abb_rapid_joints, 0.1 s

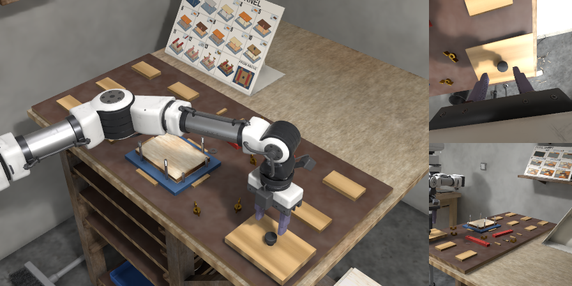R joints 27 93 86 68 -91 -95 -72, 545 -553 987, 0 1 -100, -39 -92 0, 52. Torso joints 682. Base. Camera -219 -718 1837, 72 28 -63, 36 -93 0
MoveAbsJ [27.0,92.6,86.0,68.4,-91.2,-95.0,-72.5], vmax, fine, tool0;
g_MoveTo 52.4;
Set_torso [681.9];
Set_base [0.0,0.0,0.0];

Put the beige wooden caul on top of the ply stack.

MoveAbsJ [27.1,92.4,86.1,68.3,-91.0,-94.8,-72.5], vmax, fine, tool0;
g_MoveTo 44.4;
Set_base [0.0,-0.1,0.0];
